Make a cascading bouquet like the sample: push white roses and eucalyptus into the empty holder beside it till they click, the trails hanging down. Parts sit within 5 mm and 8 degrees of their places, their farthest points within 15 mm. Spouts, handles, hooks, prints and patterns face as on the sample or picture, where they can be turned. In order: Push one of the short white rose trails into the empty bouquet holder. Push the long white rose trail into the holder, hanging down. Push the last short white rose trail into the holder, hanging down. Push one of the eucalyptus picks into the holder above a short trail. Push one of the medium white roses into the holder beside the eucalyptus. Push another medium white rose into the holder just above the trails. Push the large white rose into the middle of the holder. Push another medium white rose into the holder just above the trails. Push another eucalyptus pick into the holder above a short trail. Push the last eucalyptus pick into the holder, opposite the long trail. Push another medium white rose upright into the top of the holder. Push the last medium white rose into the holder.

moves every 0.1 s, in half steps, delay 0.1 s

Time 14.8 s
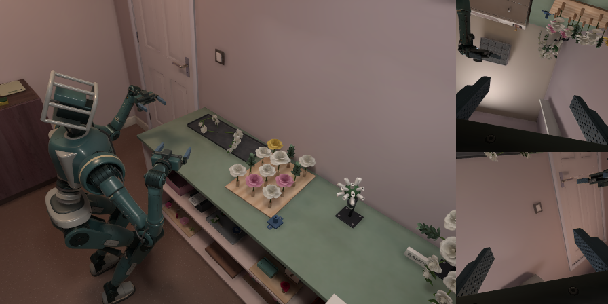C538 R449695505521507598402499521110e424766447 L402712616571508430570503572110e324767632

hold
R500496500 L500498500
R500490500e500490500 L500490500e500490500
R500480500e499480502 L500478500e500478500
R500470500e499470502 L500468500e498468499
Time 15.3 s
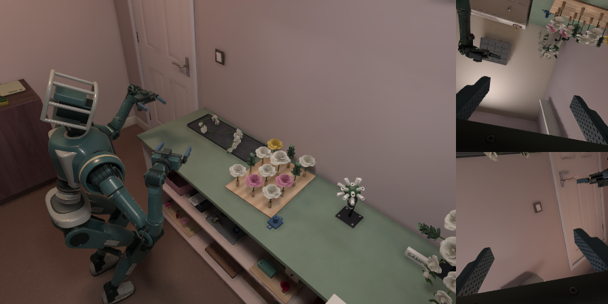C538 R449693505521507598402499521110e424763447 L402709616571508430570503572110e324765632

R500460500e500460500 L500462500e500460500
R500452500e503452497 L500452500e502454501
R500446500e505448494 L500446500e503450505
R500452500e503452497 L500452500e502454504
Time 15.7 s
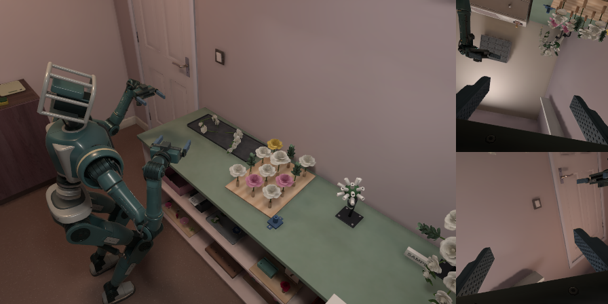C538 R449683505521507598402498521110e425753446 L402699616571508430570503572110e325755632

R500458500e500458500 L500458500e500458500
R500460500e499460502 L500460500e498460499
R500458500e500458500 L500458500e500458500
R500456500e500456500 L500456500e500458500
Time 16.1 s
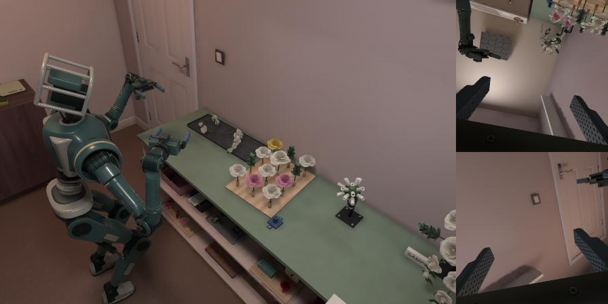C538 R449674505521507598402499521110e425744446 L402690616571508430570503572110e325746633

R500458500e499460502 L500458500e498458499
R500458500e499458502 L500458500e498458499
R500458500e500458500 L500458500e500458500
R500456500e501456498 L500456500e502458501
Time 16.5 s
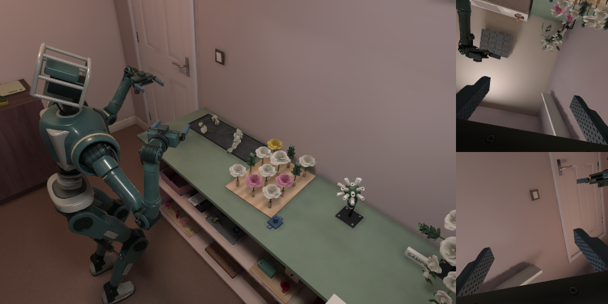C538 R449664505521507598402499521110e425735446 L402681616571508430570503572110e325737632

R500460500e500460500 L500460500e500460500
R500460500e499460502 L500460500e500460500
R500460500e499460502 L500460500e498460499
R500460500e499460502 L500458500e498458499
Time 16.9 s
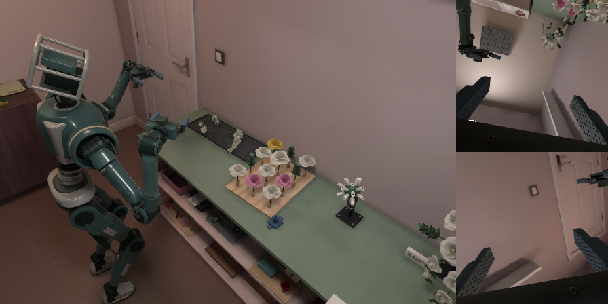C538 R449655505521507598402499521110e425726446 L402672616571508430570503572110e325728632

R500460500e499460502 L500458500e498458499
R500456500e500456500 L500456500e500458500
R500456500e500456500 L500458500e500458500
R500458500e500458500 L500458500e500458500
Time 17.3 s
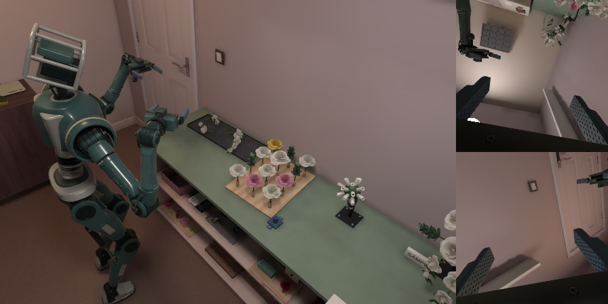C538 R449646505521507598402499521110e425717446 L402663616571508430570503572110e325719632

R500462500e497462503 L500462500e498462499
R500470500e495470506 L500470500e497466495
R500480500e495480506 L500482500e497478495
L500492500
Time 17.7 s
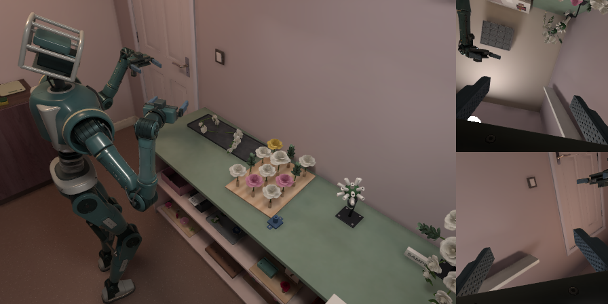C538 R449640505521507598402499521110e424710447 L402656616571508430570503572110e324712632

hold
hold
hold
hold
R498488527500492516500 L493508508485490514460
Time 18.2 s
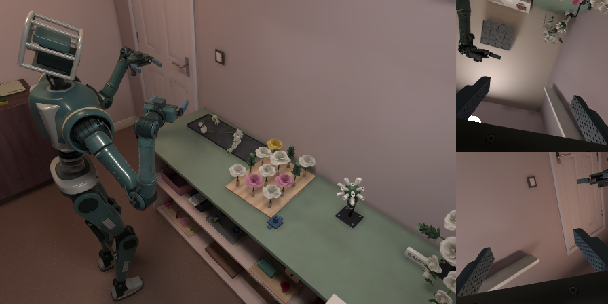C538 R449640505521507598402499521110e424710447 L402656616571508430570503572110e324712632

R495476557499484531500 L488516514472480529460
R494470574499478541500 L487520518465476534460
R493468578500476545500 L487520518465476534460
R493466578500476548500 L487522515465478534460
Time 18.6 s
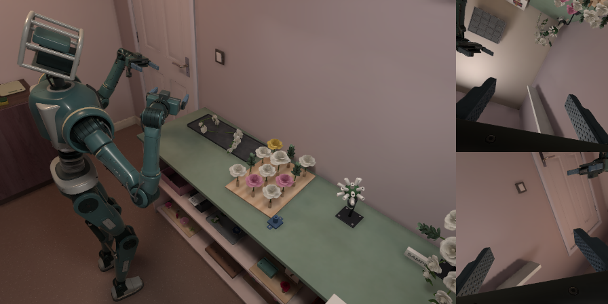C538 R448636515509511599403480511110e429702444 L400659618578509438558526577090e318713632

R491466580500476548500 L486522517465478534460e462506501
R490466579499476547500 L484522518464478535460e465502501
R491468577499476547500 L486522517464478535460
R490468576500476548500 L483522517464478532466
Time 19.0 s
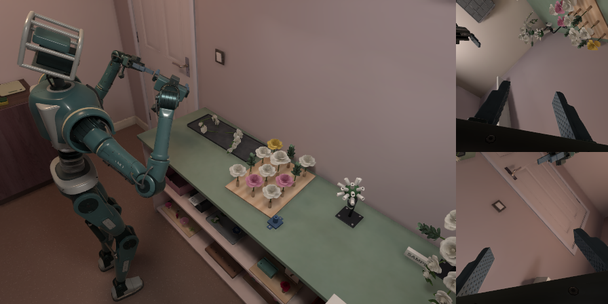C538 R446628534485511598417444493110e438685446 L397664622585516450531561573050e307714632

R485470575502476549500 L483524517464478532500
R479472572505476549500 L480524517463478534500
R478476568506476548500 L480524517463480534500
R471482560510480546500 L480526517462480531500
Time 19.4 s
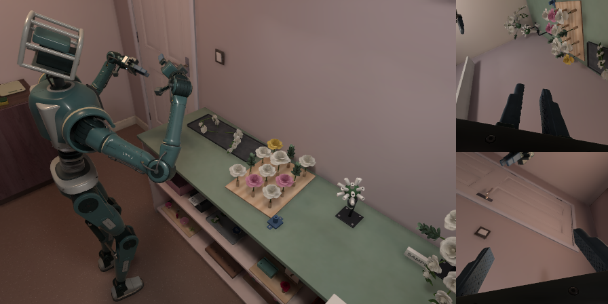C538 R443622550466499594445419479110e445684461 L393669626588525459503583556020e298713634

R465492552516482546500 L480526517462478531500e470494501
R460508542523488544500 L477526517462478531500e470494501
R463520534528496543500 L474526517462478531500e469492502
R469534529531506543500 L473530519462476531500e466492499
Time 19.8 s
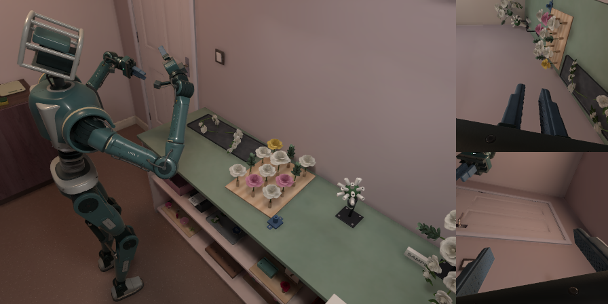C538 R435622561459474588477410463110e442697469 L388675629587534465475593529020e291711634

R481544528531514540500 L472530520461476530500
R498550533527520539500 L469530521462474528500
R514554542524524539500 L467532522462474528500
R529554552520528541500 L465534525464472527500
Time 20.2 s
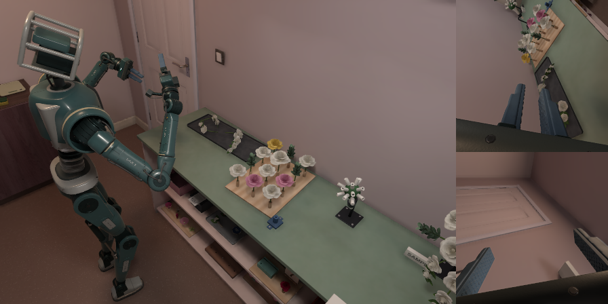C538 R433632568481447582498416445110e430716471 L382681633585544470453588496020e283709633

R541554560516528543500 L464534527464470527500
R551554563512528545500 L459536528465468525500
R555556564509528545500e516490530 L457538528466466524500e466504481
R560558565505528546500e512494547 L453540533469464523500e466508475
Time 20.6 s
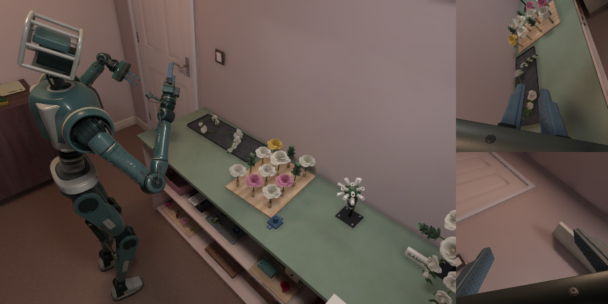C538 R442644581516437576511425435110e428719478 L374689639582552477443573462020e275709629

R561560564502526547500 L451542534472462523500e467506474
R560560563498524548500 L444546536475458523500
R559558557496522550500 L442546537476456521500
R556556549495518551500 L439548540480456520500
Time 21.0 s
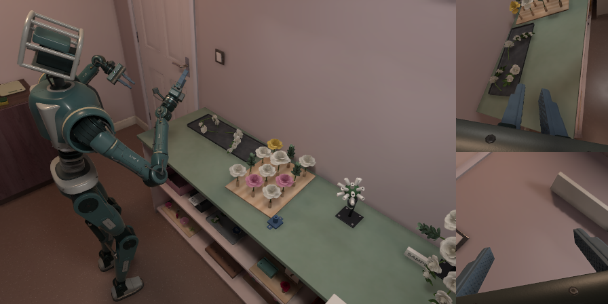C538 R454656594550447569524432431110e425721492 L362698647578562489448553432020e268711623

R550556541493514550500 L436550543483454520500
R540558527491510550500 L432552544484452521500
R532554512489504552500e504490522 L431552543486452519500
R521550492487498552500 L425552543489452519500
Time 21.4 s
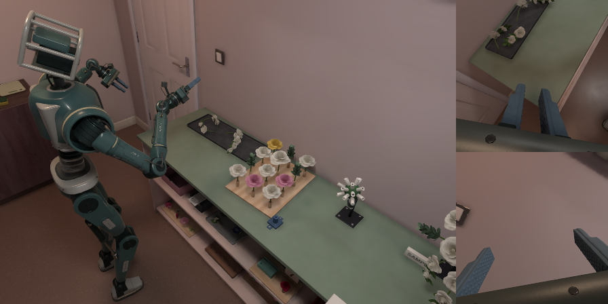C538 R464668602571474565541441431110e423720502 L349708656569572506470537412020e261713615

R507546471485492551500 L424552545489452519500
R493540454486484549500 L422552544490452518500
R480536440485478548500 L426552539491456516500
R471532427485474545500 L436544531492462515500
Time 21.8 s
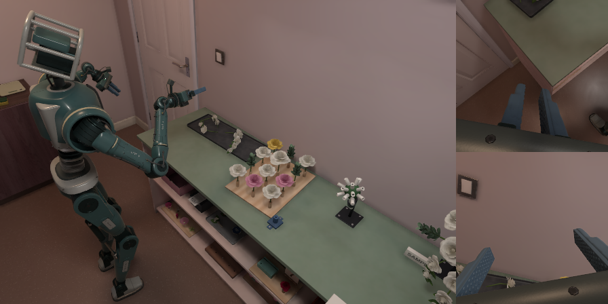C538 R465677596571503570563452438110e426719497 L334718665556580521495528404020e258714609

R463528417486472543500 L448534526494470510500
R457524407486472543500 L471520515498484506500
R452520403487470542500 L490508505
R451518401487470542500
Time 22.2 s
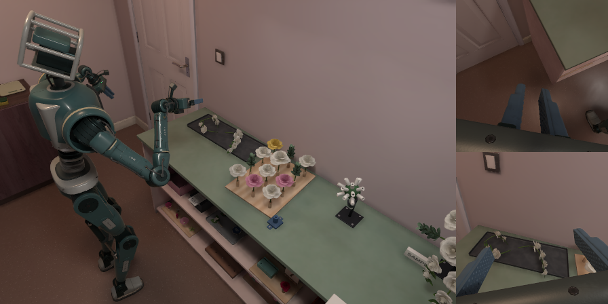C538 R456683576547534581588474460110e431715473 L323725670545585528515524404020e256715605

R454514404488472538500
R459510416489476530500
R464506434492482525500
R481502464497490516500
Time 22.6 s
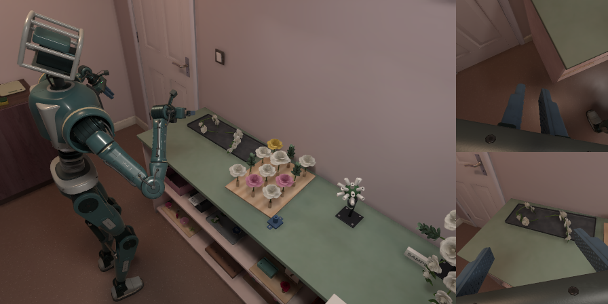C538 R448685559523548584597493477110e430710458 L324725670545585528514525404020e256715605

R495502488499496507500 L500500500
hold
R502500501
hold
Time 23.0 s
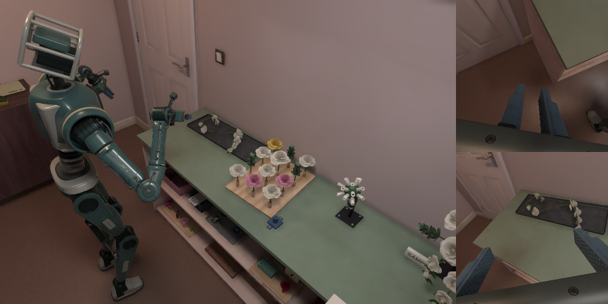C538 R445686554516551584598499482110e429709453 L324725670545585529514525404020e256715605

B501501495
B503502487
B505504477
B506505468
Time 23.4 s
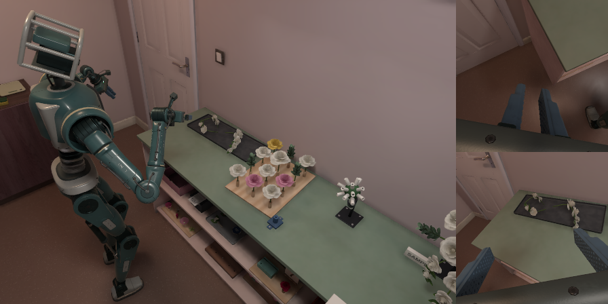C538 R447686551519551584598499478110e427709451 L329725671546585527511525404020e259715608

B508506459
B510507451
B512509443
B513510436
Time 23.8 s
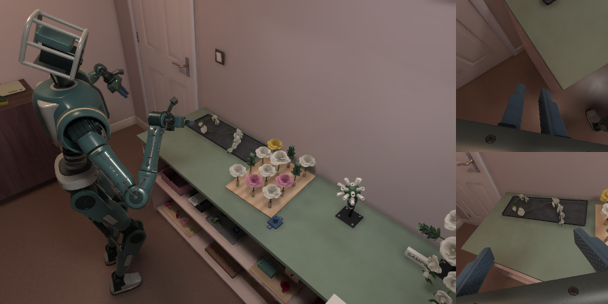C538 R451686541529551581594499467110e421709445 L348725674548585521499525403020e269715618

B514511431
B515511426
B516511422
B517512419
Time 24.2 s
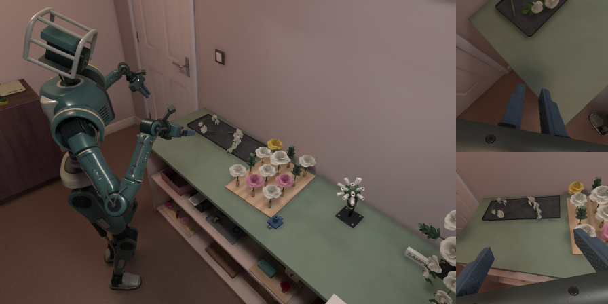C538 R455686520547551572584499445110e401709433 L387725674552585509476525406020e300715639

B518512418
B517512418
B517512417
B517512419
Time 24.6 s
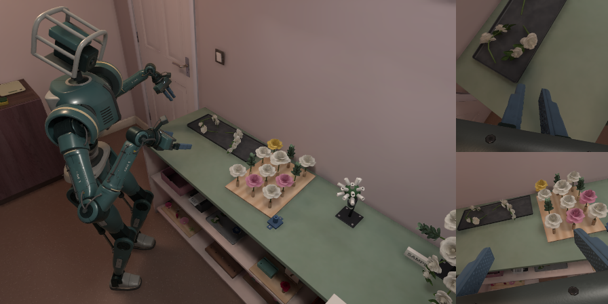C538 R454686501562551560570499429110e386709427 L422725665553585498457525413020e324715649

B516512422
B515511427
B514510432
B513509438
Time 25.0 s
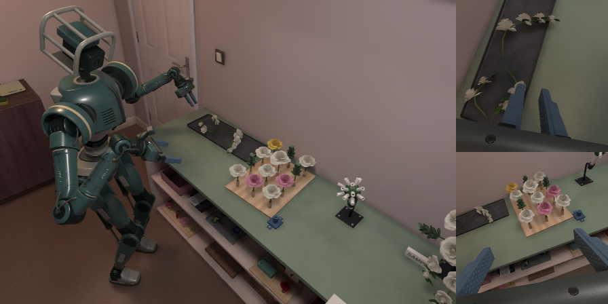C538 R449686481574551545552499415110e365709425 L455725649551585486438525425020e357715655

B511508445
B510507453
B508507460
B506505469
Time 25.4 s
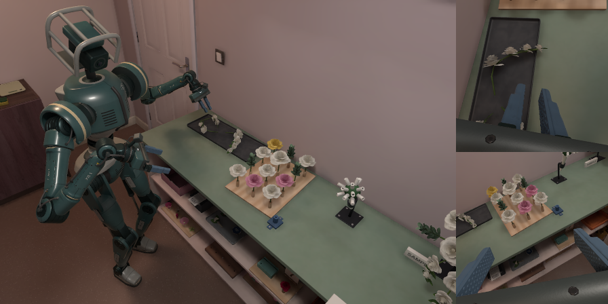C538 R443686468580551532538499408110e351709426 L475725633548585478427525436020e381715654

B504503479
B502502488
hold
hold
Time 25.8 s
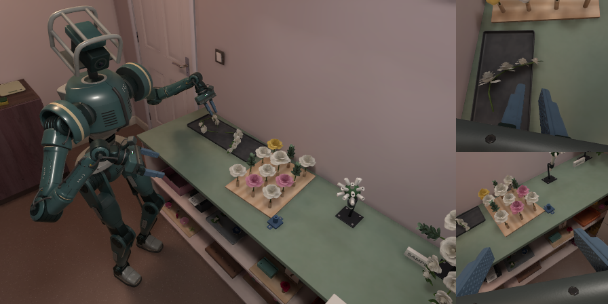C538 R441686463581551528533499406110e345709428 L482725626547585475424525440020e391715653

hold
hold
hold
hold
L492512527498490506500
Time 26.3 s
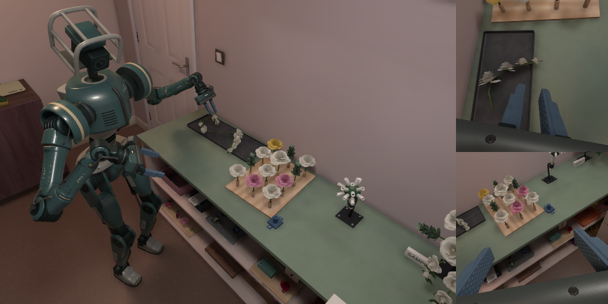C538 R441686464581551528533499406110e345709428 L481725627547585475424525440020e391715653

L485526556497478513500
L479538582497468519500
L477544597497460521500
L473548604496456523500
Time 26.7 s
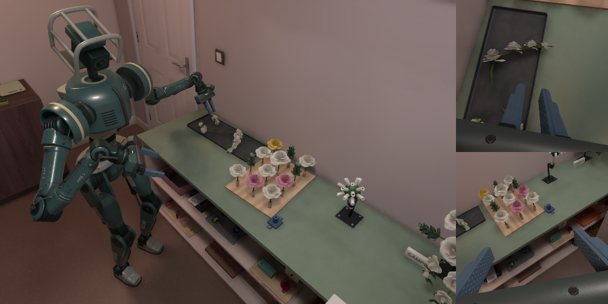C538 R441686464581551528533499406110e345709428 L478732643541590483436515424020e387715653

L472548605496456523500
L472548608499458523500
L472544608499458523500
L472542605500458524500
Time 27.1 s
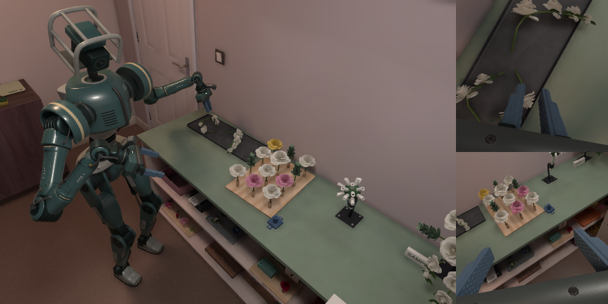C538 R441686464581551528533499406110e345709428 L473741663531595491458505409020e386715653

L470542607502458523500
L470546604503458521500
L470552598503456521500
L472562593505456518500
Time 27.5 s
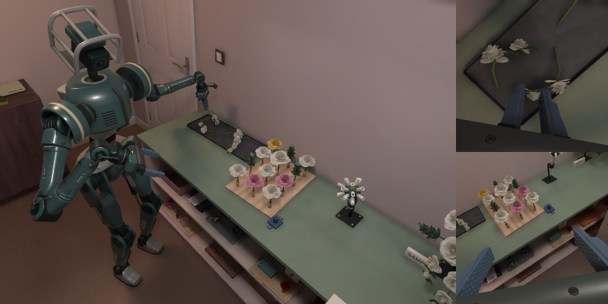C538 R441686464581551528533499406110e345709428 L466752688515599499493500400020e390710657

L477572584507460517500
L483572562508470512500
L493566539505480507500
L498552517
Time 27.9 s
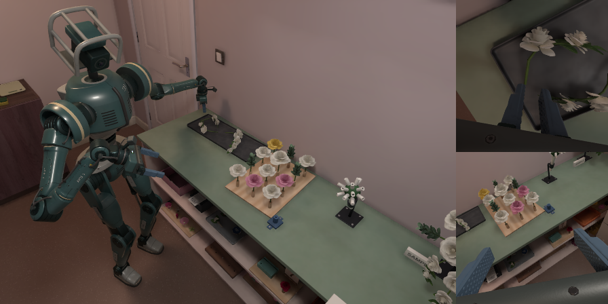C538 R441686464581551528533499406110e345709428 L462765701506600505515504401020e395709658

L500534506502498501500
L502516501
hold
hold
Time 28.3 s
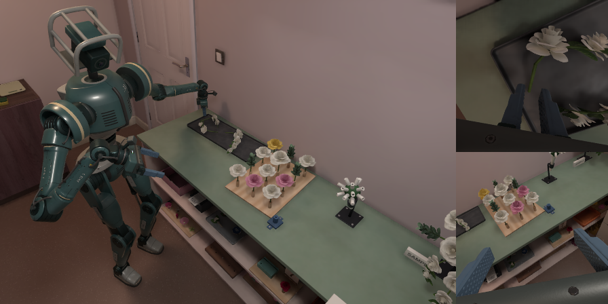C538 R441686464581551528533499406110e345709428 L462771703505600505517504402020e398710657

L500500500
L500502500
L504510501
L510518504501498498500
L516526506501496498500
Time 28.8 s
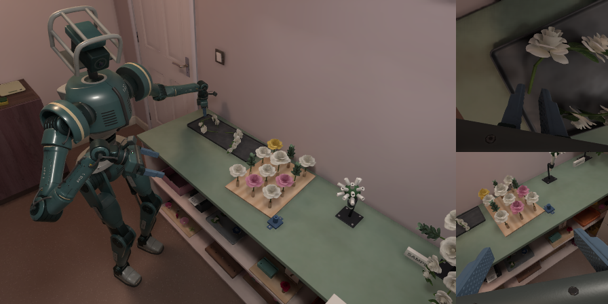C538 R441686463581551528533499406110e345709428 L463773703506600506518505402020e400710656

L520530507500494500500
L516530506
L507530504
L502524501501500498500
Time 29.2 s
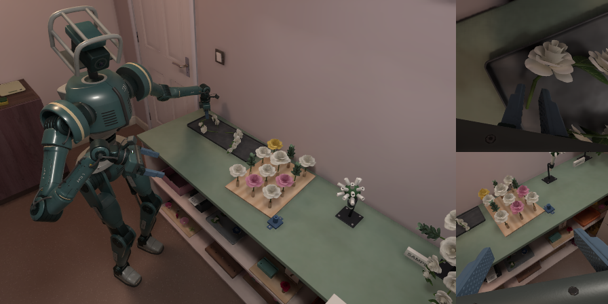C538 R441686464581551528533499406110e345709428 L466779705505600506520504402020e405710655

L502518501
L500510500
hold
hold
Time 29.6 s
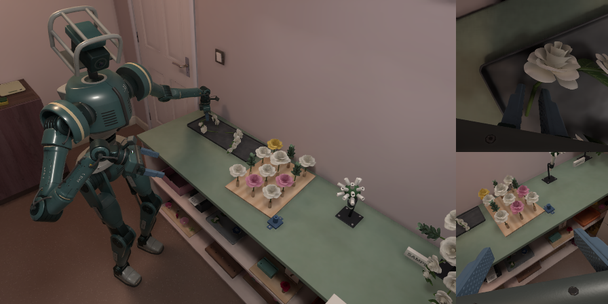C538 R441686464581551528533499406110e345709428 L467782705506600506520505402020e407710654

L500500500500500500480
hold
L500500500
hold
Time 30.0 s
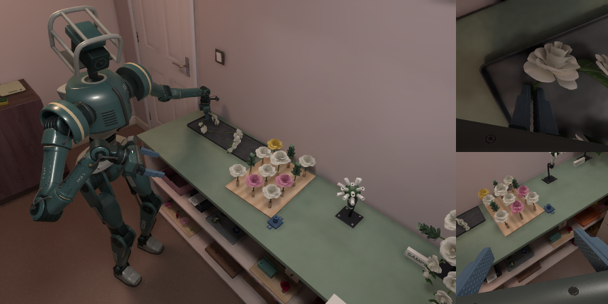C538 R441686464581551528533499406110e345709428 L467782705506600506520505402005e407710654

hold
hold
L500482500
L501462498
L502446491502504494500
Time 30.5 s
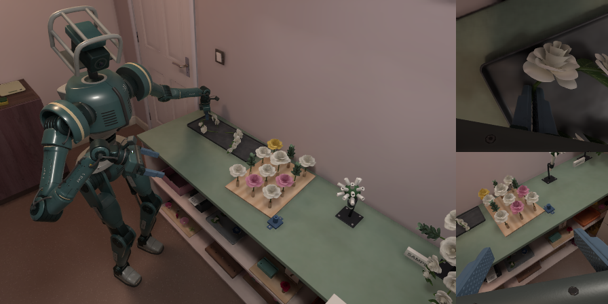C538 R441686464581551528533499406110e345709428 L467780705506600506520505402004e405710655

L503438481508508488500
L502438467517516480500e419524493
L505438454524522473500e409532479
L509440447526526467500
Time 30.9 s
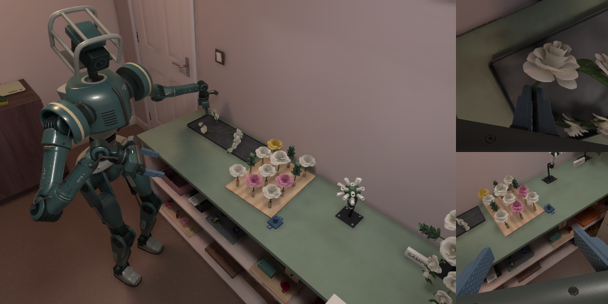C538 R441686464581551528533499406110e345709428 L467767699518597514513512402004e389714654

L513440445529528464500
L516442445529528464500
L520440443527528463500
L526440443526530464500
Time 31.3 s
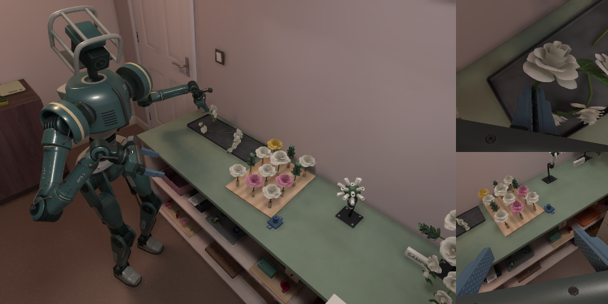C538 R441686464581551528533499406110e345709428 L470754687546585527499531405004e372719647

L529438443526530464500
L534436442525532466500e462504477
L540434445525534466500e471496491
L549432444523536467500e485490505
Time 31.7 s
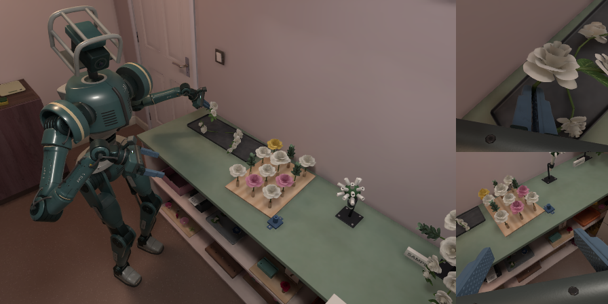C538 R441686463581551528533499406110e345708428 L476740675571564528488550414004e364720642

L556430445522538472500
L566426449521542476500
L576426449520546477500e532454560
L583426448517546480500e549436575
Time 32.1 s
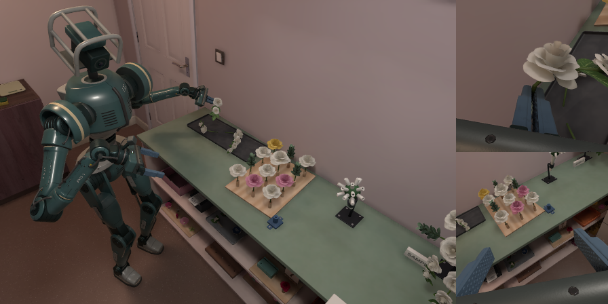C538 R441686463581551528533499406110e345709428 L488725663589545512476567429004e368714650

L587426446517546483500e565424578
L590426443515546486500
L589430437512546486500
L583434432508542488500
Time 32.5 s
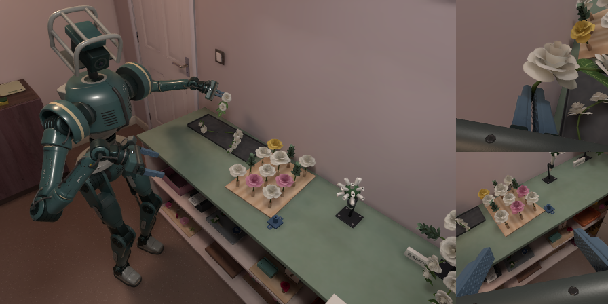C538 R441686464581551528533499406110e345708428 L505712652593535488464576446004e379702662

L572442430505536488500
L557452435502528489500e568474507
L540464445499520489500e550486501
L522478466498512493500
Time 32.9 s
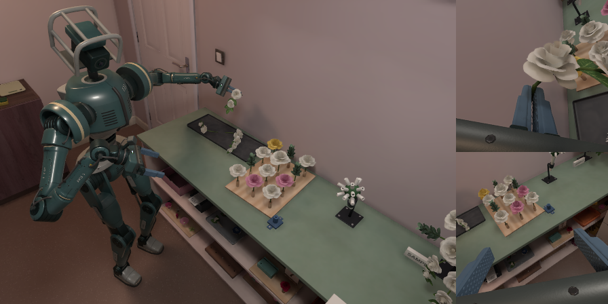C538 R441686463581551528533499406110e345708428 L521699635589527463458582461004e399691667

L508492488500504497500
hold
hold
hold
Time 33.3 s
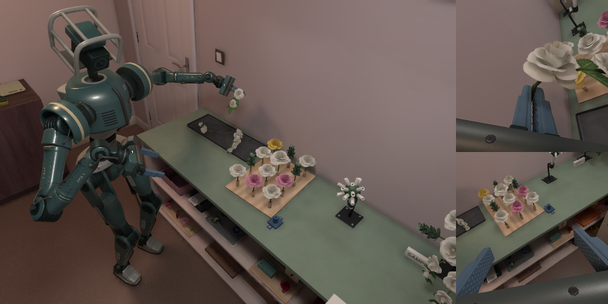C538 R441686464581551528533499406110e345709428 L523697633588525460459583462004e400691667

B503498500
B510495500
B519492501
L503500497 B527489501
B534485501
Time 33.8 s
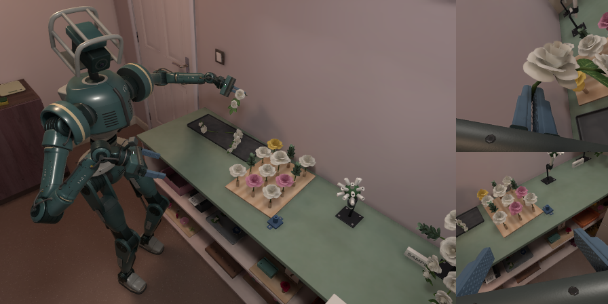C538 R444685459581551528533499406110e350709422 L526697629588525460459583462004e405691661

B541482501
B547479501
B552477501
B556475501
